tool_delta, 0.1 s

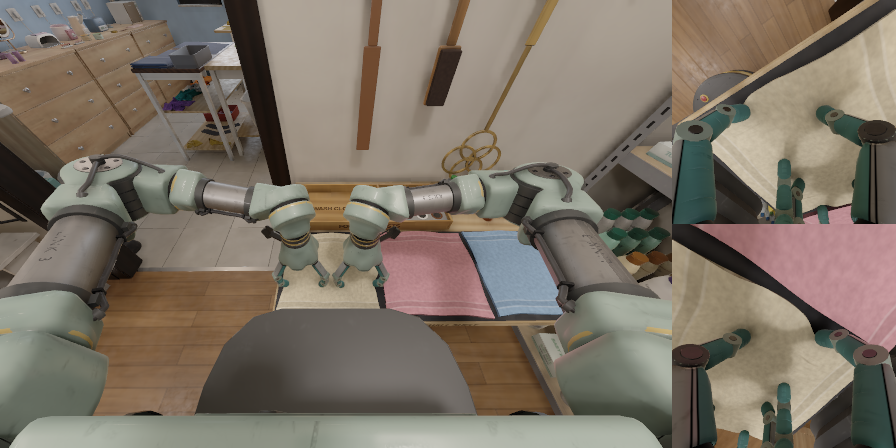R 59 522 285, 0 100 0, 0 0 -100, 84, tips 0 -50 147, 41 24 147, -45 26 146. L -83 521 286, 0 100 0, 0 0 100, 85, tips 0 49 146, 44 -25 147, -46 -26 147. Base. Head 0 49. Camera 541, 0 75 66, 100 0 0

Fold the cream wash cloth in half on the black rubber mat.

R501500502500501500448t500524495i474485492m531482492 L500501502500500500448t500478496i472516493m530517493 B500500500
